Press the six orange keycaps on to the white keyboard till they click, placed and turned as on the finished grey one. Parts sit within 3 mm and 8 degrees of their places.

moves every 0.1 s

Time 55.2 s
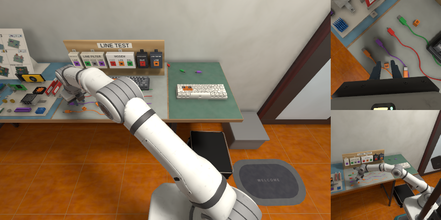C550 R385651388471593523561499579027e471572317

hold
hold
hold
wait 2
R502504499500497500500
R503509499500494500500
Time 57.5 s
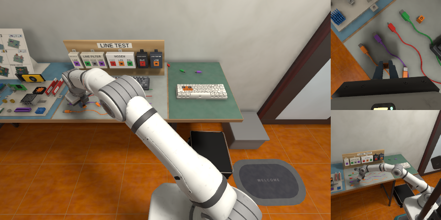C550 R389654389470593521559500581015e473570317

R545466511500521500500
R556471514500527500500
R562481517500530500500
R564490517500531500500
R564496517500531500500
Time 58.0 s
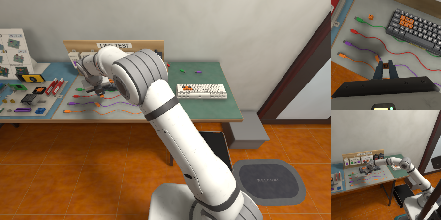C550 R418641397483593533590501544015e488551314

R564499516499531499500
R564501516499530499500
R564501516500530499500
R565500515500531500500
R564500515500531500500
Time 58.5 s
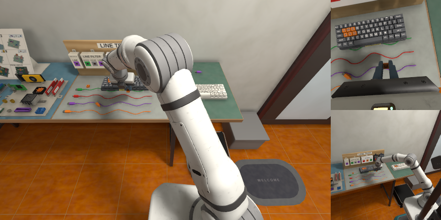C550 R453641405504593537599501488015e500544315

R564501514500531499500
R563500514500531499500
R563499514500530500500
R563500514500530500500
R563500514500531499500
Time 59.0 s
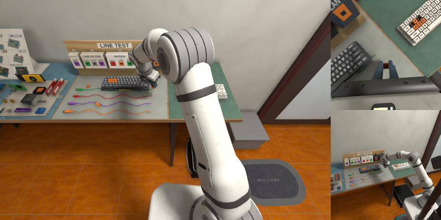C550 R488641413523593528576501435015e510543321

R563500514499531499500
R563500513500530500500
R562502513500530500500
R560506513500530500500
R558512512500528499500
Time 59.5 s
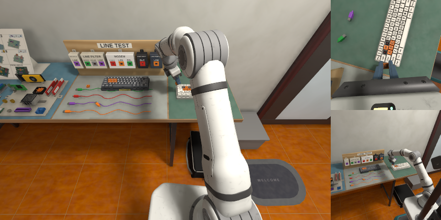C550 R522642420535593510528500404015e522549331

R548517510500523499500
R536518507500518500500
R521513504500510500500
R509507502500504499500
hold
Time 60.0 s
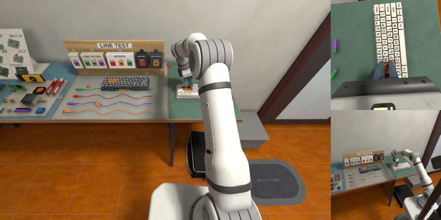C550 R539650424537593500500500400015e529557339

hold
hold
hold
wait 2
R500501500
R500502500
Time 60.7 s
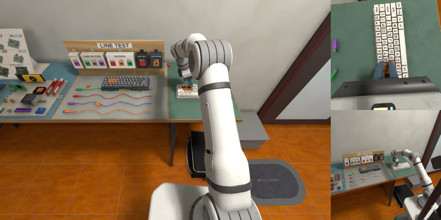C550 R539650424537593500500500400015e529557339

R500504499
R500506499
R500506500
R500504500
R500502500
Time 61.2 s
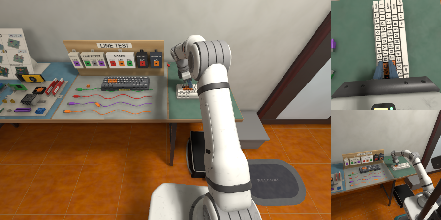C550 R539653423537593500500500400015e529558340

hold
hold
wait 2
R500500500500500500505
hold
hold
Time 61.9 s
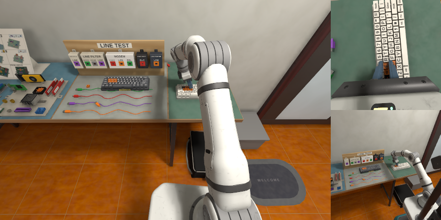C550 R539653424537593500500500400020e529558340

hold
R500499499
R500497499
R500496500
hold
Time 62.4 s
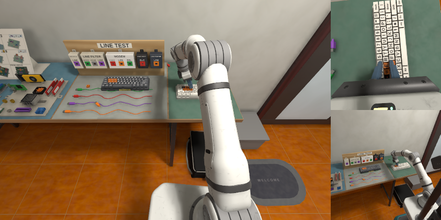C550 R539652424537593500500500400020e529558340

hold
hold
R500499500500500500480
hold
hold
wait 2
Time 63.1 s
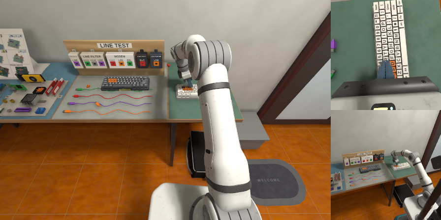C550 R539652424537593500500500400000e529558340

hold
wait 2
R499500499
R499502499
R500504500
R500506500
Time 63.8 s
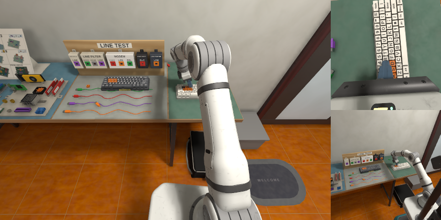C550 R539653424537593500500500400000e528558340

R501508500
R501509500
R502512500
R502514500
R503514500
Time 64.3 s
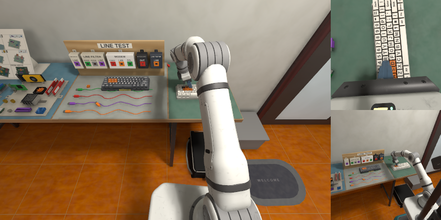C550 R539654424537593501500500400000e528559341

R503514500
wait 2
R503509500
R503502500
R503490500
R503477500500498500500
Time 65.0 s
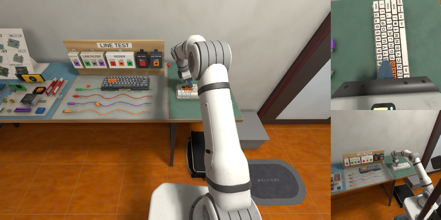C550 R539651423537593500501499400000e529558339

R500471501501491500500
R499477504501484500527
R499487507500476500500
R499494508500469500500
R498497508500467500500
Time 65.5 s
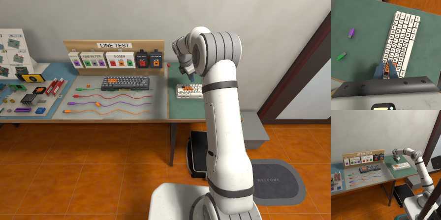C550 R539643427533593515541500409018e530550334

R497499508500466500500
R497501509500466500500
R497500508500466500500
R497499508500466500500
R497499508500466500500
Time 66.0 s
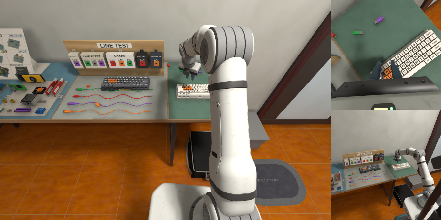C550 R537643431517593532588500452027e533545329

R496500507500465500500
R496500507500465500500
R496500507500466500500
R496500506500467500500
R497500505500471500500
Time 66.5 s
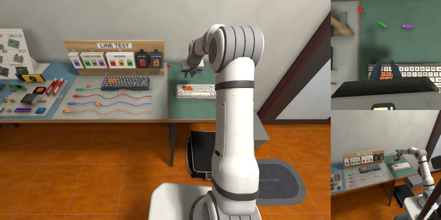C550 R535643435495593536599501512027e538545330

R498500504500477500500
R499500502500486500500
R499500500500493499500
R499499500500497499500
R499500500500499500500
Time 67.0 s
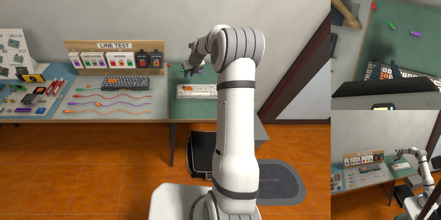C550 R534642436489593534595500531027e540547331

hold
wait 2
B500500506
B500500518
B500500534
R499499499 B500501549
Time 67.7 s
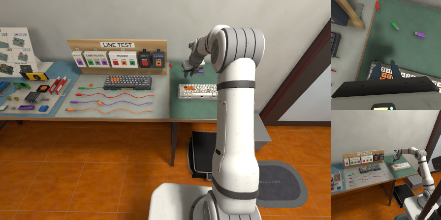C550 R534643436489593535595500531027e540547331

R498500500 B500502563
R498500500 B501503576
R499500500 B501504586
R499500500 B501506594
R499500500 B502508599
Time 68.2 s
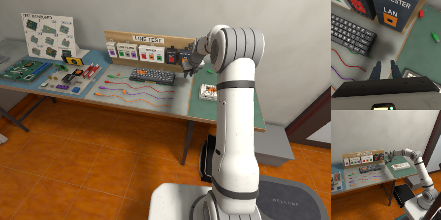C550 R534643436489593534595500531027e538547331

R499500500 B502511600
B502514597
B502517590
B502520582
B503523572
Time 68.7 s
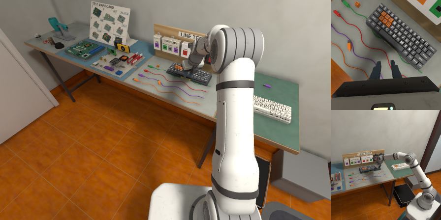C550 R534642436489593534595500531027e540547331

B503525563
B504526553
R501500500 B504528540
B505529522
R503500500 B506530508
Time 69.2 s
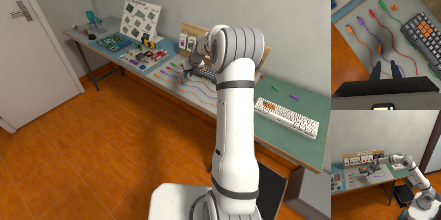C550 R534643436489593534595500531027e540547331

B511531497
B518531490
R501501501 B527530485
B534530483
B539529482
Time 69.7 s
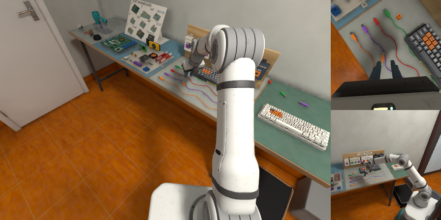C550 R534643436489593535595500531027e540547331

R501500500 B543529482
B546528482
B546528482
B544527481
B540527481
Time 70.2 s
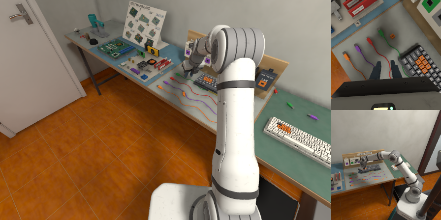C550 R534643436489593534595500531027e540547331

B535526481
B528526480
B520526480
hold
hold
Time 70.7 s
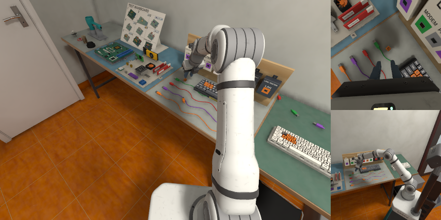C550 R534643436489593534595500531027e540547331

hold
hold
hold
R500499499
hold
hold
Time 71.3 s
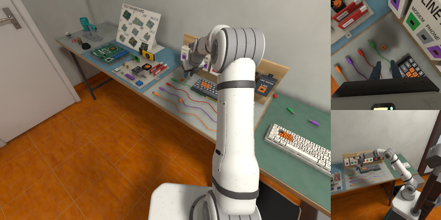C550 R534643436489593534595500531027e540547331

hold
R499500502500498500500 B500500500
R497500505500494500500
R493499511500485500500
R491501518500477500500
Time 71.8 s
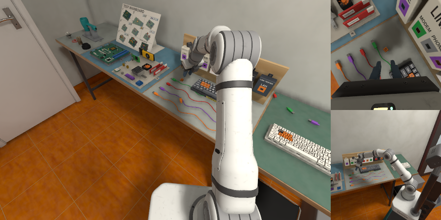C550 R532643440483593532589500546027e541549334

R488508523500471500500
R487513524501469500500
R489517522501472500500
R492517517501478501500
R494511510500486501500
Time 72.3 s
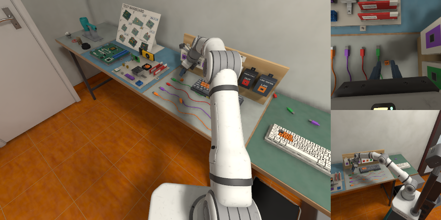C550 R527650450469593521557500582027e542568347

R497506505500493500500
hold
hold
hold
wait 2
R500504499
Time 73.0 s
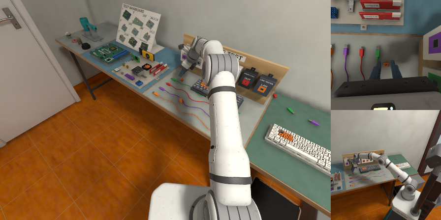C550 R526651451469593520554500584027e542572349

R500509499
R500516500
R500519500
R500515500
R500507500
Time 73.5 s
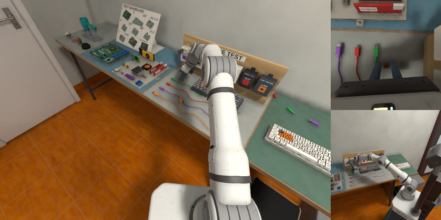C550 R526659451469593520554500584027e542575350

R500503500501500500500
hold
hold
hold
R500499499500500500486
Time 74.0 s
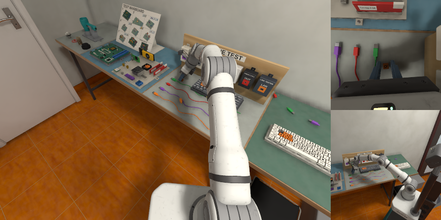C550 R526660451469593521554500584027e542575350

hold
hold
R500500500
hold
R500500500500500500497
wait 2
R501494499500501500500
R503486498500502500500
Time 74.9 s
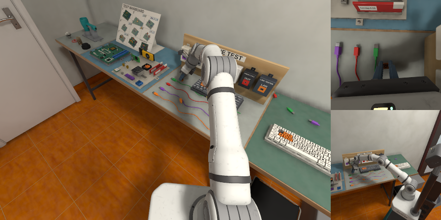C550 R526659451469593521555500584015e542574350

R510475491500508500500
R519467482500516500500
R530465472500525500500
R538470466500532500500
R542481462500535500500
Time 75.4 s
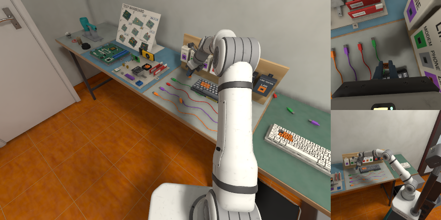C550 R536645442476593529577500564015e545552336

R543490461499535500500
R544496461499535500500
R543499461500536500500
R543500460500536500500
R544500461499535500500
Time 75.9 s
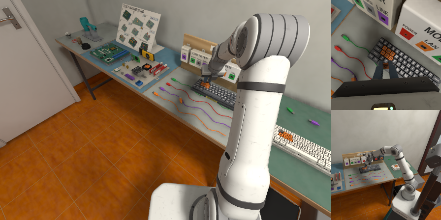C550 R562640418502592538600500495015e549536318

R544501461499535500500
R544501460499536500500
R543500459499536499500
R544500459499536499500
R544501459500536500500
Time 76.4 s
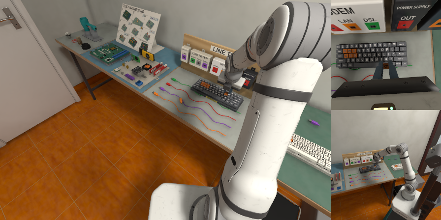C550 R586640396524593528576500434015e552529307

R544501458500536500500
R543500458499536499500
R543500458499536499500
R543500458499536500500
R542500458499536500500
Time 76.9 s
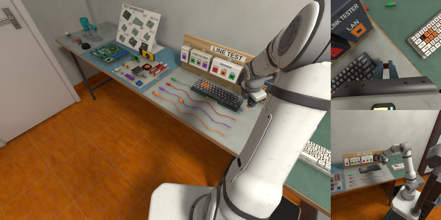C550 R609641373536593507518501402015e558528301

R541500458499536500500
R541501458499536500500
R541506458499535500500
R538512461500534499500
R531517468500528499500
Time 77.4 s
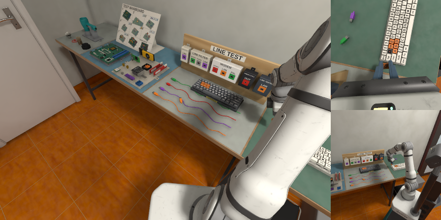C550 R630643351533593483453500412015e569530300

R523518475499521500500
R514513485499513500500
R506507494500506500500
R502503498
hold
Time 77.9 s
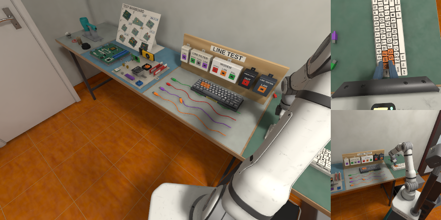C550 R637649343528593476435500424015e576533302

hold
hold
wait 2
R499502501
R499505501
R500506501
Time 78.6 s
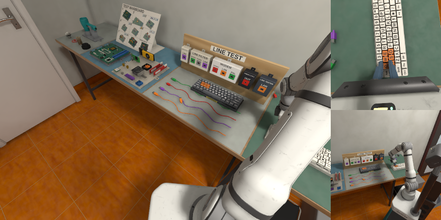C550 R637651343528593476435500424015e576534303

R500505500
R500504500
R500503500
hold
hold
hold
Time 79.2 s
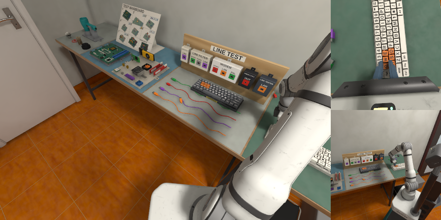C550 R637652343528593476435500424015e576535304

hold
R500500500500500500506
hold
hold
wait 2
R500498499
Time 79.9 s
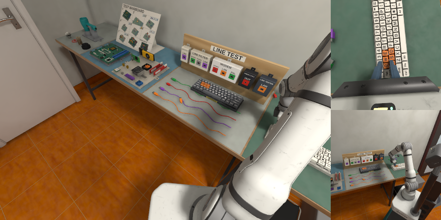C550 R637652343528593476435500424021e577535304

R500497499
R500497500
hold
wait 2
R500500500500500500479
hold
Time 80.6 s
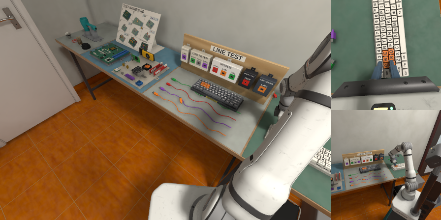C550 R637651343528593476435500424021e576534304

hold
hold
hold
hold
hold
R499499500
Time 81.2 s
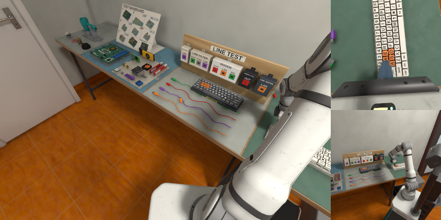C550 R637652343528593476435500424000e576534304

R499500500
R499502500
R500505500
R500506500
R500507500
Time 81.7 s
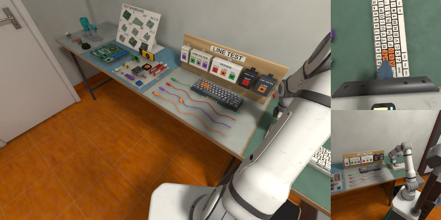C550 R637653344528593476435500424000e577535304

R501508499
R501511499
R501512499
R502513499
hold
hold
